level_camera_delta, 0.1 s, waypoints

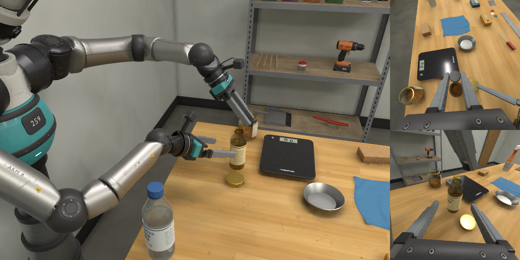R 74 558 804, 74 43 51, 58 -3 -82, 80. L 151 478 833, 60 77 -22, -35 0 -94, 26. Camera 659, 0 53 85, 100 1 0

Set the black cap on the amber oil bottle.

R499500500501500500500 L485503507500500500474
